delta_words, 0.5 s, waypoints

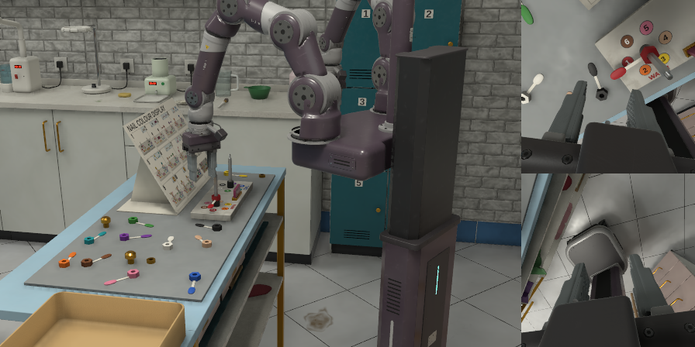R 224 453 2068, 0 100 1, 87 0 49, 48. L -167 549 1691, 0 100 1, 85 0 53, 48. Base. Camera 698, 0 31 95, 100 1 0

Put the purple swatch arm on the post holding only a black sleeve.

R left 1 near 1 tipaway 0 L left 162 down 55 near 103 ccw 36 B500500500
